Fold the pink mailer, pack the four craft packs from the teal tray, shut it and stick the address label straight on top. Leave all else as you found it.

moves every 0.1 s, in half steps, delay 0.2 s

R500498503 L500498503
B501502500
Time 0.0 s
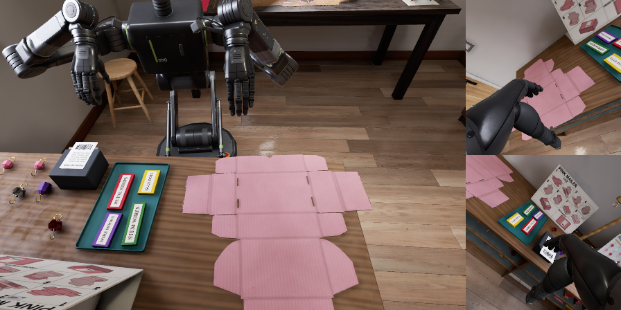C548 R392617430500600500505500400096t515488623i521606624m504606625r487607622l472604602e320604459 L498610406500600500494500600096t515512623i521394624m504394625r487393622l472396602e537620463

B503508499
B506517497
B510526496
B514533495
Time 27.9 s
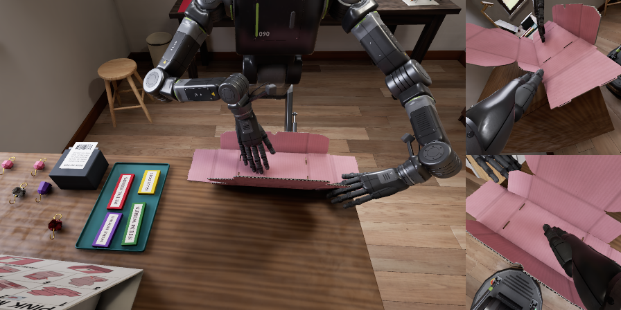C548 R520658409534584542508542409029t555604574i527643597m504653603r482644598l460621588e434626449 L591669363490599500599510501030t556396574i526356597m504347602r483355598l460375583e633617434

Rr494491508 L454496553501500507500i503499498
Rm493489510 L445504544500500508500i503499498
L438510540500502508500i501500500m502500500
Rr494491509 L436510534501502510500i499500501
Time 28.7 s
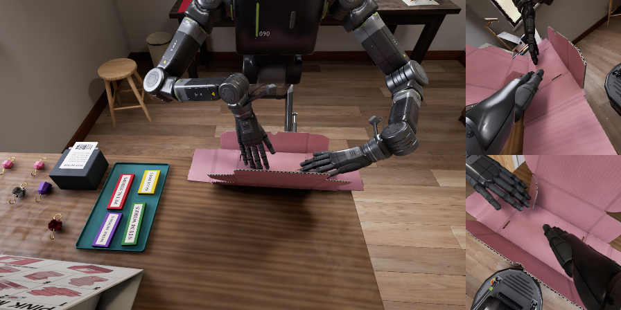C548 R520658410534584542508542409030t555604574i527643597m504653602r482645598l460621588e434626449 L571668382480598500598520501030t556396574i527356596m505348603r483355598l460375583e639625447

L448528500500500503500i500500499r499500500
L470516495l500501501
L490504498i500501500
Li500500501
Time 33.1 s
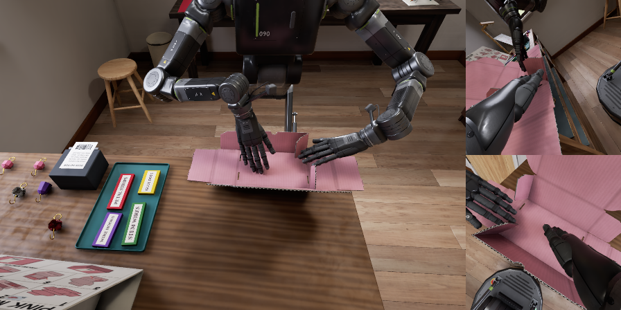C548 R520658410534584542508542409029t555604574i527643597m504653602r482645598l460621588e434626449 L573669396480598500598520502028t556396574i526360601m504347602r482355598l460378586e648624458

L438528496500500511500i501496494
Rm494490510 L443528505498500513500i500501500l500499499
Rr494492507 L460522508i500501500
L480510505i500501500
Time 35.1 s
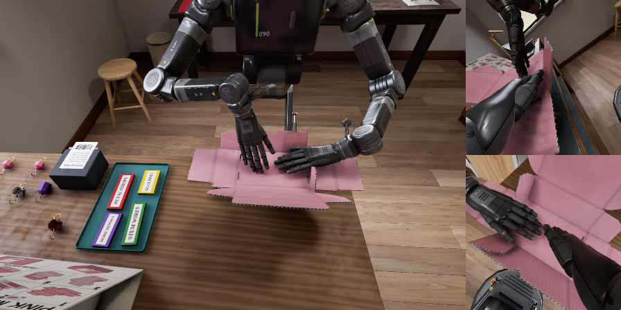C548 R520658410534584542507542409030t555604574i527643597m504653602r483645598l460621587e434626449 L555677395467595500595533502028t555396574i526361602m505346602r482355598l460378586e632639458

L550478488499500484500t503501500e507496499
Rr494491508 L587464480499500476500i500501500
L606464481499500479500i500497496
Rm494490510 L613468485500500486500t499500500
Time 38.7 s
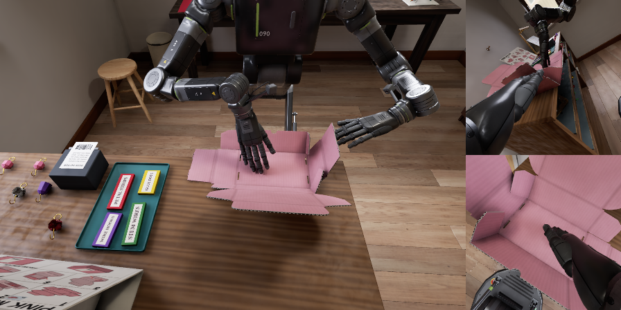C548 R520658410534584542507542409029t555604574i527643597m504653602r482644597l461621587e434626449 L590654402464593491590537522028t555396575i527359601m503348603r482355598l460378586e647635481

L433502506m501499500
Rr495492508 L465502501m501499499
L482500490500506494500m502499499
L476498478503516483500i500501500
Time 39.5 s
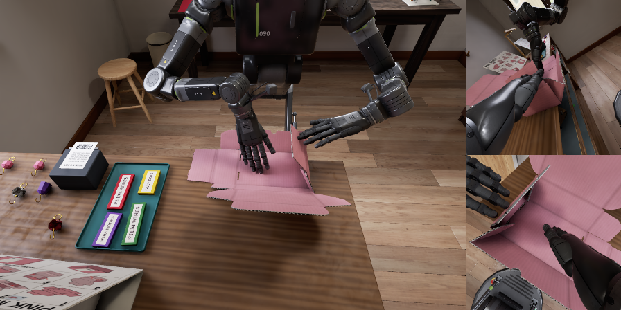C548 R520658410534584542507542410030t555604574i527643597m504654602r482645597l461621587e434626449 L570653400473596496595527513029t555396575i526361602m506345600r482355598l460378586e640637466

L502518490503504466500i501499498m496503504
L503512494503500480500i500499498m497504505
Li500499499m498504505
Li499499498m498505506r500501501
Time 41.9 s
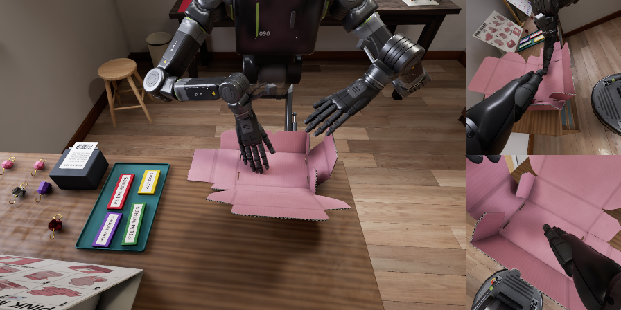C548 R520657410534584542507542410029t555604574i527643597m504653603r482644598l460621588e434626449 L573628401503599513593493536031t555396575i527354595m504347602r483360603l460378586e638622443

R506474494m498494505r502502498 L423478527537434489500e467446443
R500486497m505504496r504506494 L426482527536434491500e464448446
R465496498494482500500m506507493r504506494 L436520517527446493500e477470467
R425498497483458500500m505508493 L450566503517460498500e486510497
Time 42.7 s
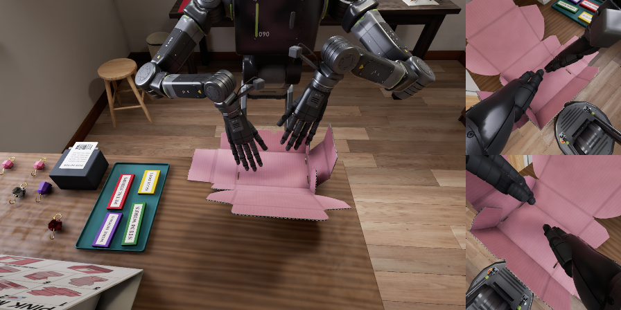C548 R511652408527584547520543412029t555604574i527643597m504651605r482644598l460621587e427620450 L543631409486584552536456582030t555396575i527357596m504347602r483358601l460378586e628612428

R397502491475442500500m500499500 L475578497504480501500r500497496
R397504488473442498500m500504495 L492546500
R401510481470444495500 L501526504500498500500i500500499
R407518470470450492500 L507522510
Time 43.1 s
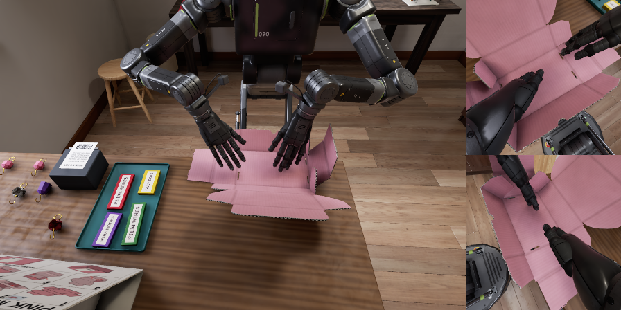C548 R489652406509591540556528422027t555604574i527643597m504649608r482645598l460621587e415612461 L535652408473580554520450584030t555396575i527357597m504347602r483360603l460378586e623623432

R407526461469452491500 L510530513r499496495
R408528456468452489500m500499500 L510536513i500499500r497497496
R409528454468452489500 L510534510r496498496
R412528454469454488500m500504495 L508530506m495503504r495499497
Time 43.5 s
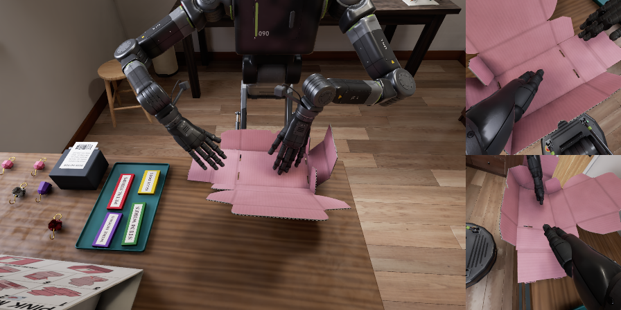C548 R465656399502598518585508449028t555604574i527643597m504651606r482645598l460621587e409609469 L535657409472582550518453586031t555396575i527357597m507345600r486356599l460378586e624624434

R438520468479468493500 Lm495504505r495499497
R476510484490486498500 Lm494505506r494499497
Lm493505506r493499497
Lm493506506r493499496
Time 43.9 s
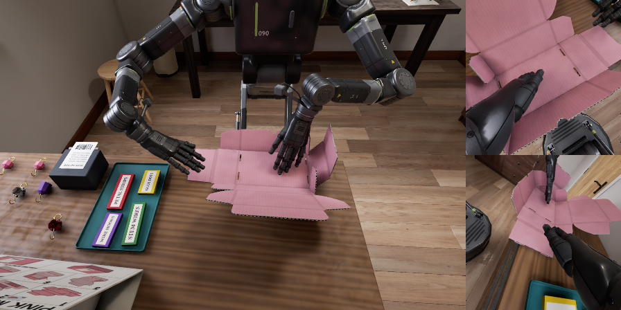C548 R448661390508600499597492476028t555604574i527643597m504650607r482645598l460621587e411611468 L535658409472584547518457588032t555396575i527356597m509344599r488355597l460378586e626625436

Rm500499500 Lm492506507r492499495
Lm491507508
Rm500504495 Lm491506507r491500497
R500502494m500506493 Lm490508509r492501499
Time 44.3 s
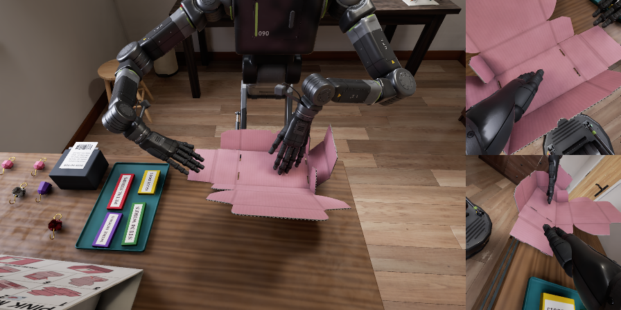C548 R448661390507600498597492477028t555604574i527643597m504650606r482645598l460621587e411612468 L535658409472584546518457589031t555396575i527356597m508344598r488353595l460378586e626625436

R500502492 Lr493501501
Lm489509510r495501503
Rm500499500 Lm489510510r497502503
Lm489510510r498502503
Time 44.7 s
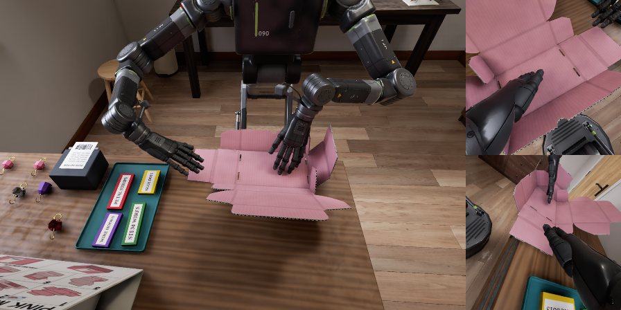C548 R448662389507600498597493477028t555604574i527643597m504650606r482645598l460622587e411612467 L535658409472584546519458589031t555396575i527356597m507344599r479353591l460378586e626625436

Rm500504495 Lm488510510r499502504
R502502493m500506493 Lm488510510r499502504
R498518463500496497500 Lm488511510r500502504
R496538424499492493500 Lm487511511r500503504
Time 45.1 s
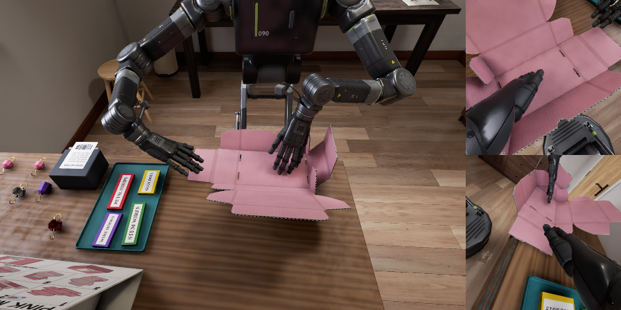C548 R448662389507600498597493477026t555604574i527643597m504647609r482645598l460622587e411612467 L535658409472584546519458589031t555396575i527356597m507345600r479353592l460378586e626625436

R505546404500494494500m500499500 Lm487512511r501503505
R516544401
R540532423m500503495 Lm486512511r502503504
R573514458e540502461 Lr503505507
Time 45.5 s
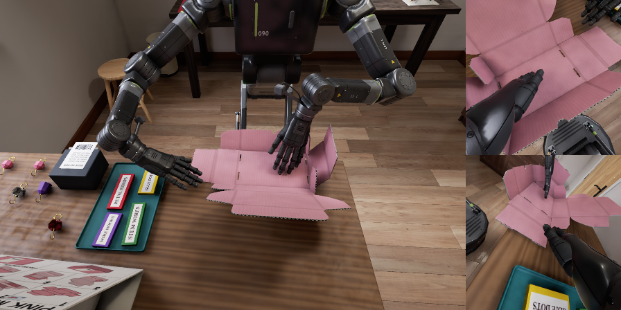C548 R447668376511599498597489481028t555604574i527643597m504650606r482645598l460622587e421615453 L535658409472585546518458589031t555396575i527356597m506345601r479353593l460378586e626625436

R578496497e500512508 Lr503506507
R550478532m500504495e467512540 Lm485512510r503505506
R527468549i500500499 Lr503506506
R529466550499500499500i501501499m500499500 Lm484511509r504506507
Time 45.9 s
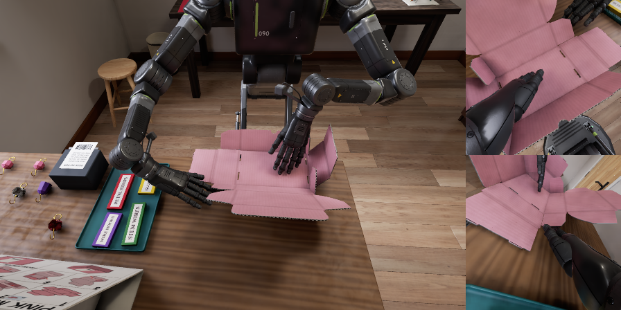C548 R460672367510599498598489481028t555604574i527643597m504650606r482645598l460622587e430616444 L535658409472585545519459589030t555396575i527356597m507347602r480353596l460378586e626625436

R543474548499498496500m500503496
R553484543499498493500l500502497 Lm484511509
R559494538500500492500i502500499
R563502528499500490500i502500500 Lr502504505
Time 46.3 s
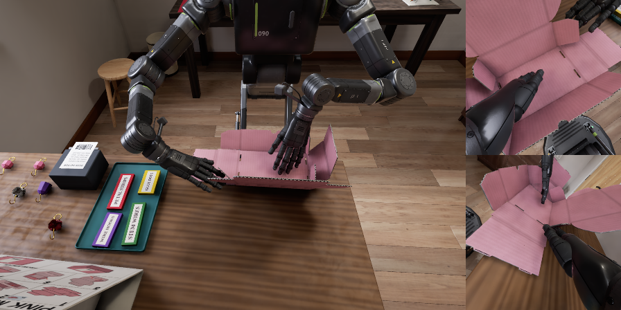C548 R466666377511599497598489481027t555604574i526643598m504648608r482645598l460622587e422617454 L535658408472585545519459589030t555396575i527356597m506347602r483355597l460378586e626625436

R567510524499498490500i501500499 Lm484511510
R569512520499498490500i499500499m502505493 Lr502506506
R569518517500500492500m501504495 Lm484512510r502508508
R565524510500500494500m500503496e516520499 Lm483511509r501507507
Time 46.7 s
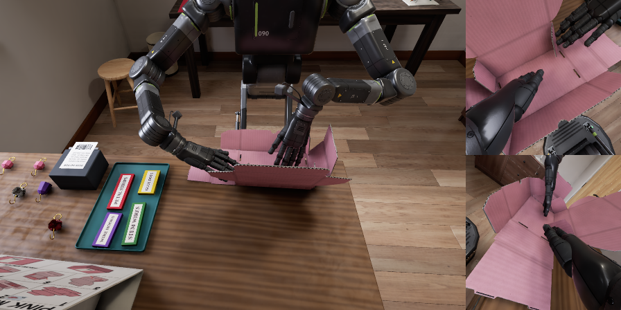C548 R479666385517598496597482481028t555604574i528643597m504650607r482644598l461622587e421621459 L535658409472585545519459589030t555396575i527356597m505346602r483355597l460378586e626625436

R562532504500500494500m500499500e521520493 Lr500504504
R559536496499500496500i500500501 Lm483511509r500504504
R545532492m500504495 Lm483511509
R526518495l499501498 L508526509m483511508
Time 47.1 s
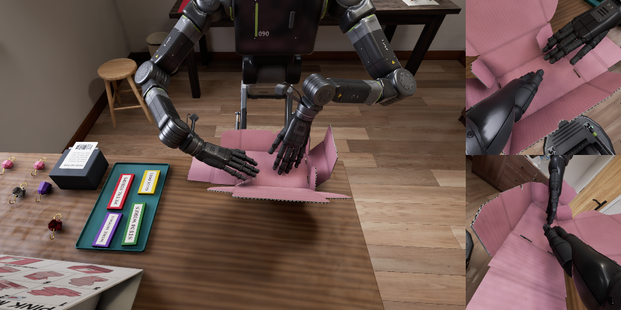C548 R493670388523597496596477482028t555604574i526643596m505650607r482645597l461622587e425626459 L535658409472585545519459589030t555396575i527356597m505347602r484355598l460378586e626625436

R506504497500500500500l499501498
Rl499501497 Lr500505505
Rm500499500l499502497
Rm500503496l499502496 Lm484512510r500505505
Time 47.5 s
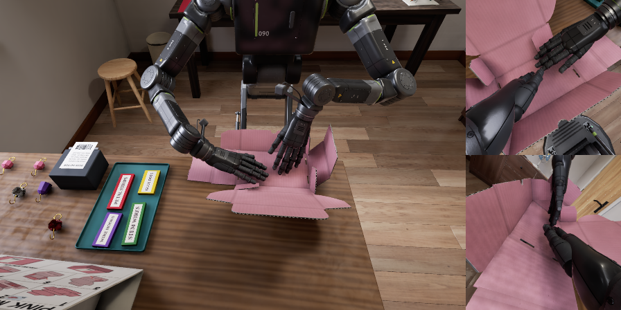C548 R499674387524597495595476482028t555604574i526643597m505650606r482645597l461622587e429628458 L535658409472584545520459589030t555396575i527356597m505346601r483355597l460378586e626625436

Rl499502496
Rl499502496 Lr499505505
Rl499501496 Lr499506506
Rm500499500l499502495
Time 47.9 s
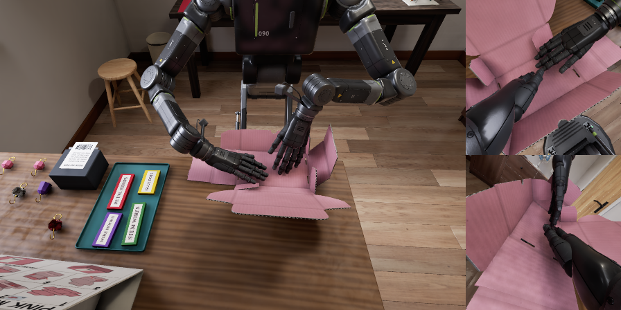C548 R499674387524597495595476482028t555604574i526643597m505650606r482645597l461622586e429628458 L535658409472584545520459589030t555396575i527356597m504346601r483355597l460378586e626625436

Rm500503496l499501495 Lm484512510r499506507
Lr499507507
Rl499501499 Lr499506507
Rl499500501 Lm484512510r499506506
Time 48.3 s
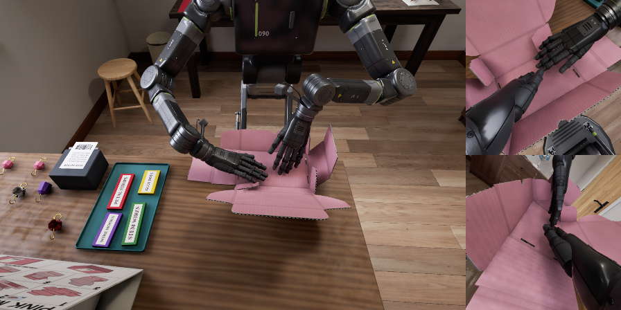C548 R499674387524597495595476482027t555604574i526643597m505649607r482645597l460624581e429628458 L535658409472585545520459589030t555396575i527356597m504346601r483355597l460378586e626625436

R503500500
Rl499499502
hold
Rl500499502 Lm485512510r499506507
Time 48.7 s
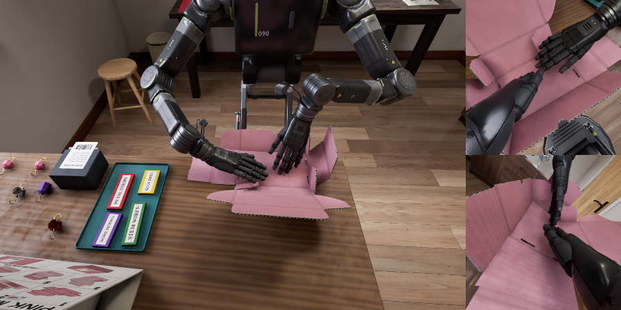C548 R499674387524597495595476482028t555604574i526643597m505650606r482645597l459624582e428628458 L535658409472585545520459589030t555396575i527356597m504347602r482355597l460378586e626625436

hold
R497500500l501499502
R467486523503500506500l501499502
R430470548503500511500 Lr499505505
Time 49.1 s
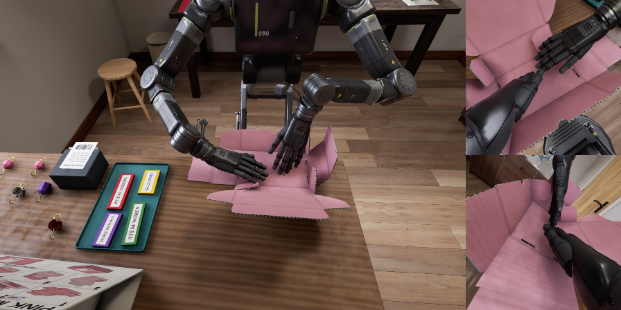C548 R499674387524597495595476482028t555604574i526643597m505650606r482645597l459624583e428628458 L535658409472585545520459589030t555396575i527356597m504346602r482355598l460378586e626625436

R404466550503500511500
R393474539504500510500 Lr499505505
R386478529503500509500
R382480522503500509500 Lm486512510
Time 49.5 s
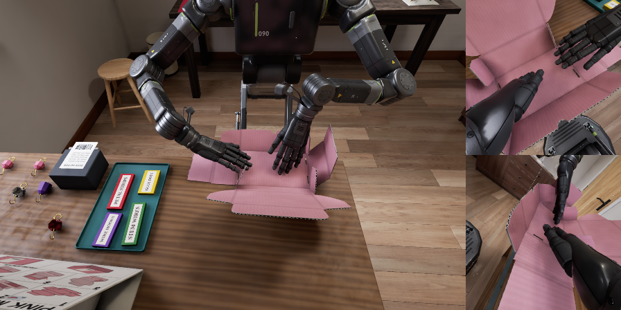C548 R483669396517598496597482481028t555604574i526643597m505650606r482645597l460623585e418623466 L535658409472585545520459589030t555396575i527356597m504346602r482355597l460378586e626625436

R382482519m500499500
R386484523503500506500e464452537 Lr499506506
R434500555503500506500m500504495e464448554
R485518594
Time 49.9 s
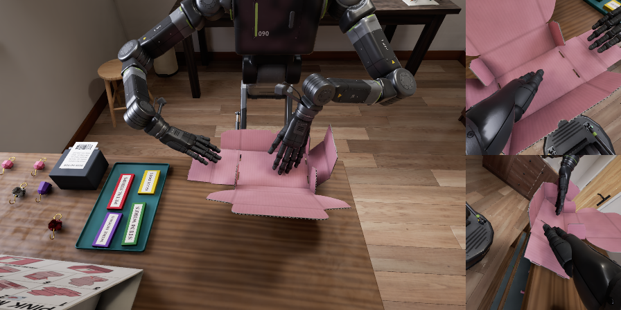C548 R458665401513599497597487481027t555604574i526643597m505648608r482645597l460623585e409613476 L535658409472585545520459589030t555396575i527356597m504347602r482355597l460378586e626625436

R518528616
R522530618
R520530616
R523528611
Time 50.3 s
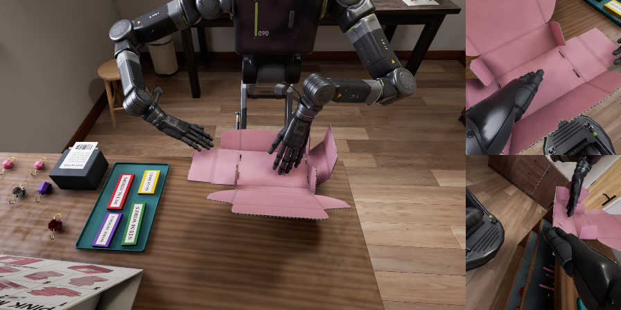C548 R454669421510599498598489481028t555604574i526643597m505650606r482645597l460623585e401601490 L535658409472585545520459589030t555396575i527356597m504347602r482355597l460378586e626625436

R544516566 Lm487512510
R568502513
R582494482
R580490473
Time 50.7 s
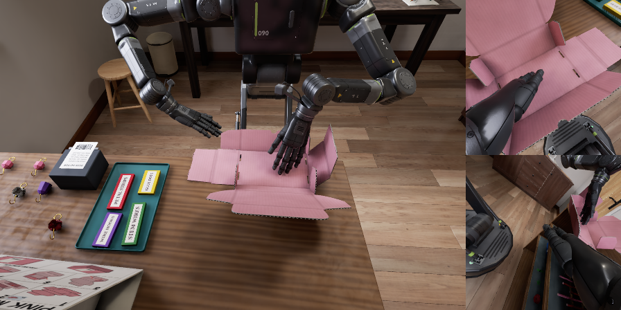C548 R461673440510599498598489481028t555604574i526643597m505650606r482645597l460623585e397587498 L535658409472585545520459589030t555396575i527356597m504346602r483355597l460378586e626625436

R550480463
R519468448
R501466435
R500472428e512530461
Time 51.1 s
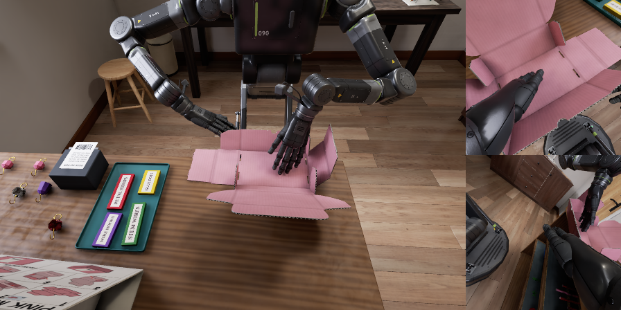C548 R474670434510599498598490481028t555604574i526643597m505650606r482645597l460623585e400600494 L535658409472585545520459589030t555396575i527356597m504347602r483355597l460378586e626625436

R501480426500500497500e516534456
R508488428499500496500
R521498433499500493500 Lm487512511
R535506441497500491500
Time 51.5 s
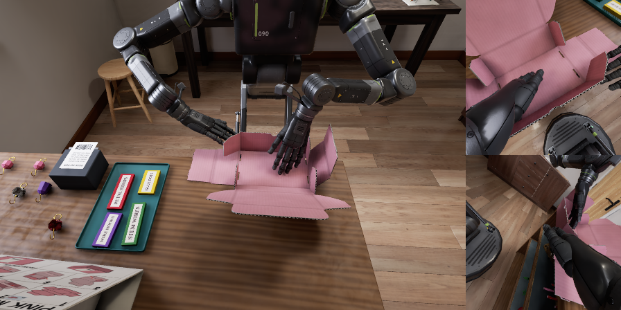C548 R473666422511599498598489481028t555604574i526643597m505650606r484644599l460622585e403607487 L535658409472585545520459589030t555396575i527356597m504347602r483355597l460378586e626625436

R551510449497502491500m497505493
R562512455497502491500m496508490 Lm489512510
R567518463499500490500i500502497m498506492 Lm490513511r500505506
R564524469499500490500i501502497m499500500 Lm491512510
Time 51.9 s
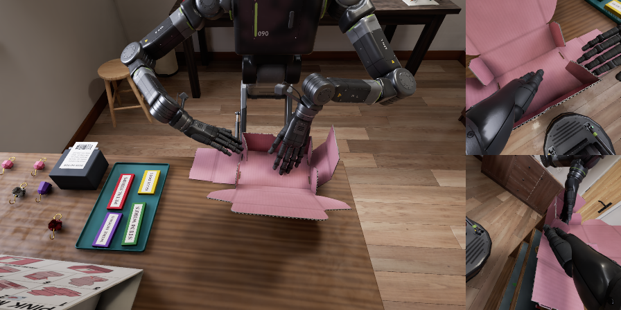C548 R481666408518598496597482482027t555604574i526641599m505650607r482645598l460623585e409616478 L535658409472585545519459589030t555396575i527356597m502346602r481355597l460378586e626625436

R561528471499502490500m500499500 Lm491512511
R560528476497502489500i501501500 Lr499504505
R560532484497500489500m500504494 Lr499504504
R554534493497500489500 Lm492513511
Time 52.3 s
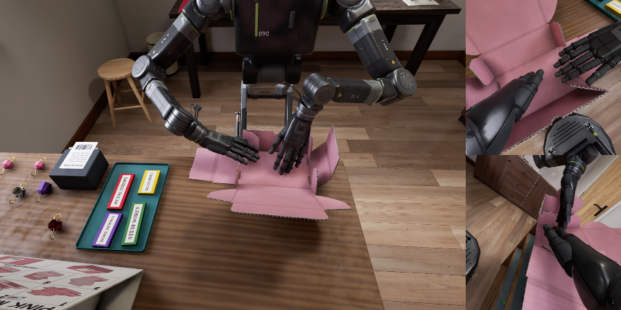C548 R495671402526597495595474482027t555604574i527644596m504648608r482645598l460623585e418625471 L535658409472585545519459589030t555396575i527356597m502346601r482355598l460378586e626625436

R535524496 Lr499504505
R514510497m500504495 Lm492513511r499503503
Lm492513512
Rt502499500m500499500 Lr499503503
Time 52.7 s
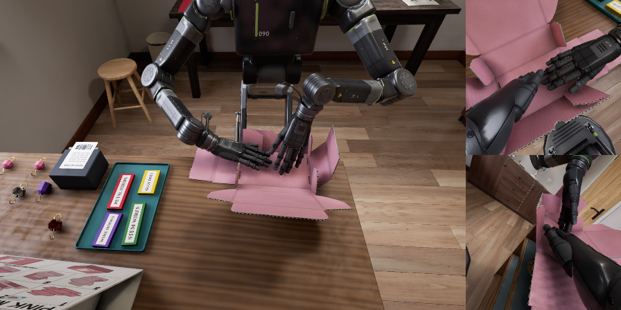C548 R504676400532595494593467482028t554604574i527644597m504650606r482645598l460623585e425632469 L535658408472585545519459589030t555396575i527356597m503347602r483356600l460378586e626625436

Rm500503496 Lm493513512r498503502
hold
hold
Lr498504503
